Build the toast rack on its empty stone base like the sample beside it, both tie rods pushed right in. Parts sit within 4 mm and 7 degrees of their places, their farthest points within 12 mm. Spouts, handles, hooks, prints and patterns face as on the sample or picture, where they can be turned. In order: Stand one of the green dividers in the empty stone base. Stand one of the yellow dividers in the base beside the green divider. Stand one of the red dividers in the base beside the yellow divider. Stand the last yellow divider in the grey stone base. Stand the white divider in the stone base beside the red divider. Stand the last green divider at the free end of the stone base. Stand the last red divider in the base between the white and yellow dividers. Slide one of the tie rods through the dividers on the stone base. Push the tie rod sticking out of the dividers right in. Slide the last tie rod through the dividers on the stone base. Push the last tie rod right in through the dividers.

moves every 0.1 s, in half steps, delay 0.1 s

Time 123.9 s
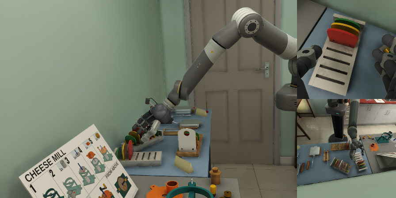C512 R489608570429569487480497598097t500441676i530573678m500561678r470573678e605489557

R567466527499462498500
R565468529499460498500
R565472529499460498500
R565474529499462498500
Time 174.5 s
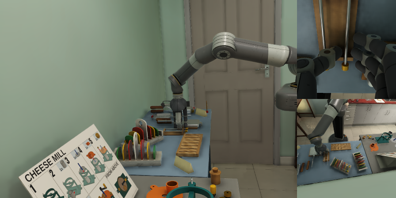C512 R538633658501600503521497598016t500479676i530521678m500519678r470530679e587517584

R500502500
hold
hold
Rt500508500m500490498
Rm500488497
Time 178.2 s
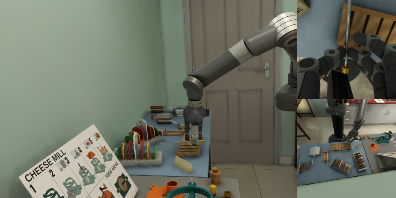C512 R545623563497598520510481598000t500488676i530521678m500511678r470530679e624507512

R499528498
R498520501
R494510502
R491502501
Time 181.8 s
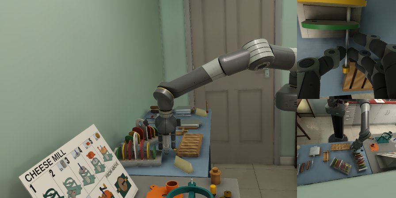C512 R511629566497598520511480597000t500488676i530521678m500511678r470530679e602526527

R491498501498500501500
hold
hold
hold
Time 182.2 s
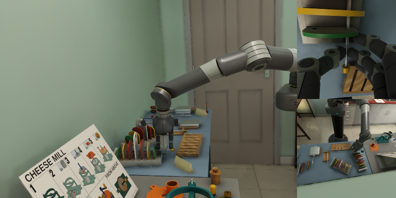C512 R510628566497598519511481598000t500488676i530521678m500511678r470530679e601527528

Rt500486500m500507499r500514501
Rt500488498r500517502
Rt500490497m500507499r500517502
Rt500494500m500508501r500517501
Rt500500501m500503501r500517499
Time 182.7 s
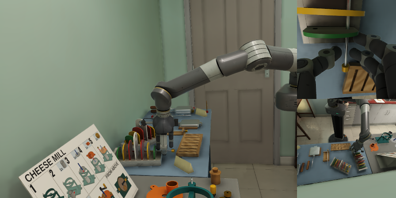C512 R510628566497598519511481598015t500478674i530521678m500516676r470546680e601527528

Rt500502502r500517499
Rt500503501m500499501r500515498
Rr500512498
hold
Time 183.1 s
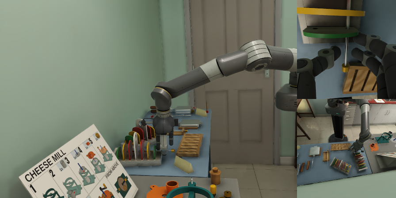C512 R510628566497598519511481598018t500478676i530521678m500519678r470567679e601526528

Rt500501500
hold
hold
R504482499
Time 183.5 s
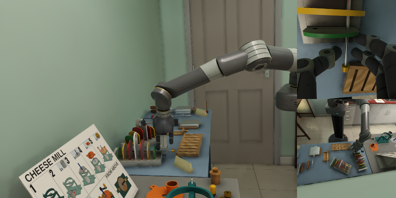C512 R510628566497598519511481598016t500479676i530521678m500519678r470572678e601527528

R517466496499500498500
R547466488492500498500
R579478481483500497500e541436475
R596488474479500497500e546428479
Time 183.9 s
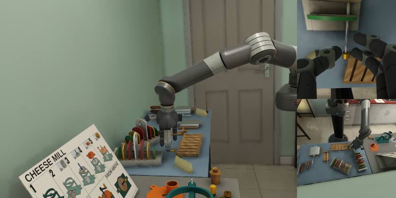C512 R520622564498599513511487599016t500479676i530521678m500519678r470572678e607516524

R593500473479500497500
R564522481485500496500
R529538490489500495500
R493532497
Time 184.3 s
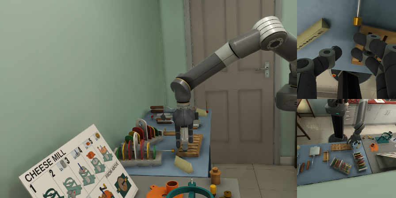C512 R534626559499600501510499599016t500479676i530521678m500519678r470572678e612507524

R471514503
R463502506
R458498506
R456498506
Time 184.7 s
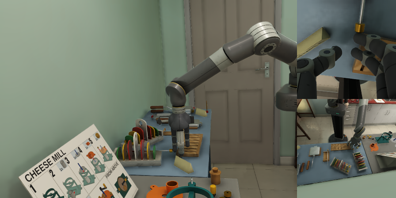C512 R526628560500600500511500599016t500479676i530521678m500519678r470572678e607512527

R454498507
R456498506
R458500506
R466500504
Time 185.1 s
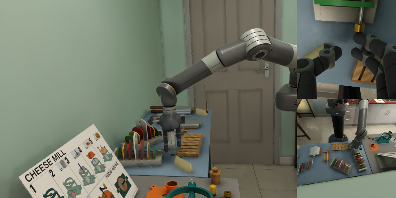C512 R516628561501600500511500599016t500479676i530521678m500519678r470572678e601517532

R475500502
R482498502
R487500502i500500499
hold
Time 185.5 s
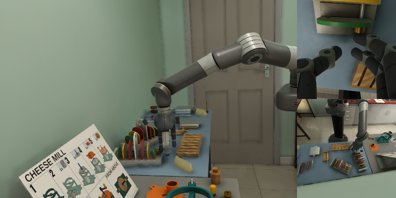C512 R512628561501600500511500599016t500479676i530521678m500519678r470572678e599520535

hold
R498498501
hold
R501498502
R513500498500498500500i500500501e510496486
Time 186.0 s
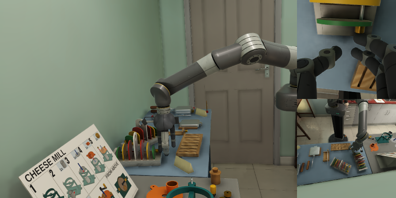C512 R512628561500600500511500599016t500479676i530521678m500519678r470572678e599520535

R527500497500494500500
R525502495503486501500
R512504497506480501500
R506506498504478499500
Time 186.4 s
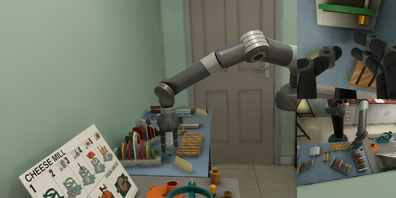C512 R516628561499600502501498600016t500479676i530521679m500519678r470572678e602518531

R505504497504478499500
R506502498504478499500
R506504498504478499500
R504506499504480499500
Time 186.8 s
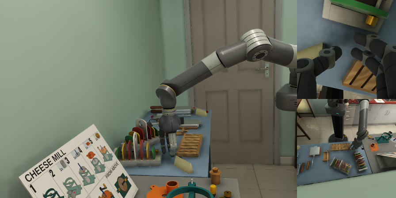C512 R517629560499600505484495599016t500479676i530521679m500519678r470572678e603517530

R505504497503482501500
R505500489503490501500
R506500484
R506500484500500500500
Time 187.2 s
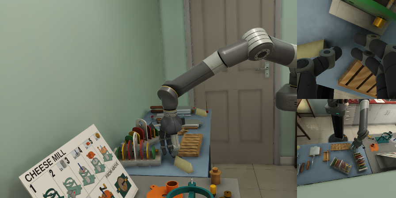C512 R518630558499600507476493597016t500479676i530521679m500519678r470572678e604516529

R505500487
R504498492
hold
R500500500
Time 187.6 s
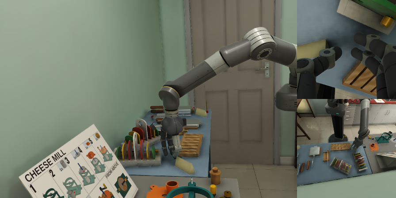C512 R519630556499600507476493597016t500479676i530521679m500519678r470572678e605516528

hold
R500500500
R502500492
R506500484
R508498480
R508498480
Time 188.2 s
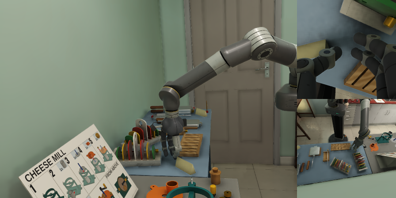C512 R520630554499600507476493597016t500479676i530521679m500519678r470572678e606515526

R507500481
R504500485
R503500491
hold
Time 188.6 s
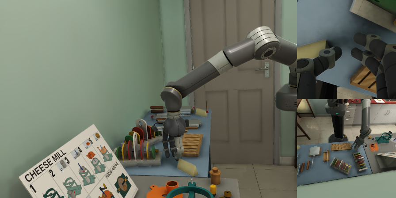C512 R521630550499600507476493597016t500479676i530521679m500519678r470572678e608515525

hold
hold
R496494512
R493484526
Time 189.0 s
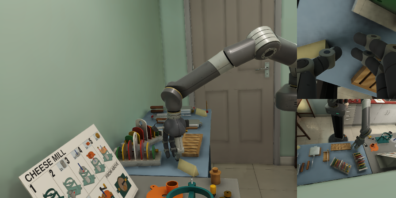C512 R521629551499600507476493597016t500479676i530521679m500519678r470572678e607515525

R499462542500502500500e501480512
R508444555500506500500
R515444572498510501500
R515458591500514500500
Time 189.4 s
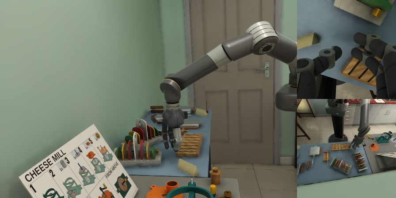C512 R522619563498600506480493598016t500479676i530521679m500519678r470572678e608508529

R517472597499514498500
R517480597499514498500
R518486599500514500500e482488538
R518490601500514500500e481494539
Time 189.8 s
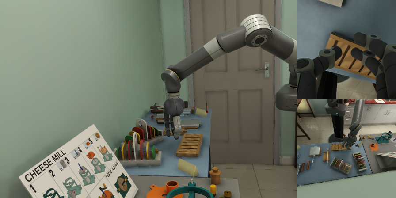C512 R526614584499600506491494599016t500479676i530521679m500519678r470572678e605503538

R518494601499514498500e480496545
R519498603499514498500e478498549
R518500601500514500500e479500551
R518502601500514500500e477504552
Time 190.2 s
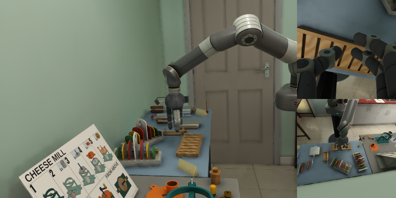C512 R529614607500600505502495600016t500479676i530521679m500519678r470572678e600502549

R517506600498514501500e476508554
R517510600498514501500
R519514600500514500500
R518518599500514500500
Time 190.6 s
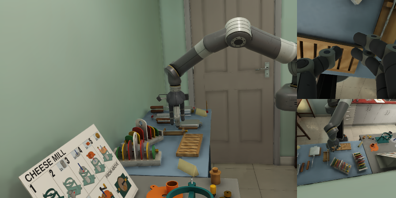C512 R533616629501600504512496599016t500479676i530521679m500519678r470572678e594505562

R516524588500512500500
R514528575500510500500
R509528552501508502500
R507530532
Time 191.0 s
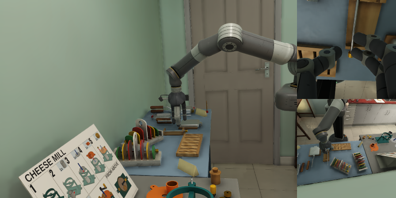C512 R536622646501600503520497598016t500479676i530521679m500519678r470572678e590510574

R502524513
R501518504
R500510500500500500500e497512495
hold
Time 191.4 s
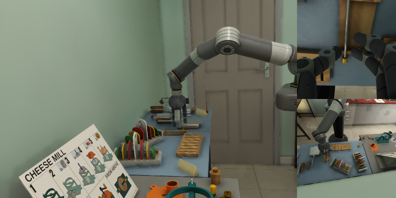C512 R536626648501600503521496598016t500479676i530521679m500519678r470572678e589513575

hold
hold
R501510502
R500520500
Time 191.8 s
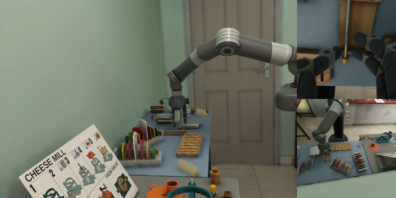C512 R536627647501600503521497598016t500479676i530521679m500519678r470572678e589513575

R500528500
R500530500
R502524499
R501516497
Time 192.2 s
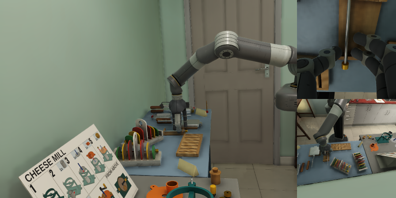C512 R536632647501600503521497598016t500479676i530521679m500519678r470572678e588516575

hold
hold
hold
Rt500508501m500489498
hold
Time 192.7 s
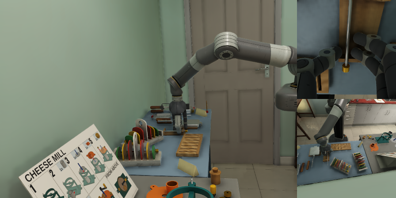C512 R536633647501600503521496598016t500479676i530521679m500518678r470572678e587517575

Rt500507500m500489498
Rm500492498
Rt500505498m500489496
Rt500507498m500486494
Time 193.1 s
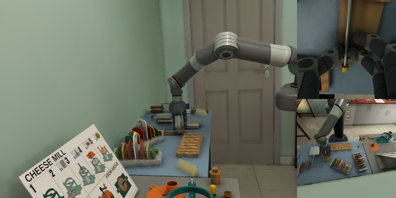C512 R536633647501600503521496598002t500485677i530521679m500510677r470572678e587517575

Rt500509497m500485493
Rt500511496m500485493
Rt500513495
Rt500515494
hold
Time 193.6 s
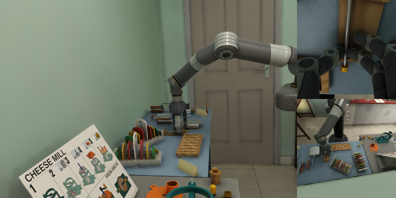C512 R536633647501600503521496598000t500486677i530521679m500509677r470572678e587517575

hold
R501484502
R502464499
R502440484
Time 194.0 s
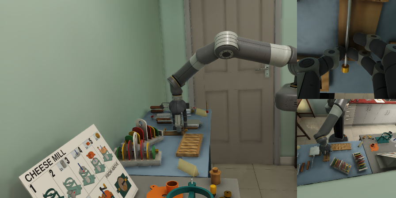C512 R536631647501600504521496598000t500487676i530521679m500510677r470572678e588516575

R501426466
R502426443503498501500
R503436423504496499500e532456423
R505452407504496499500
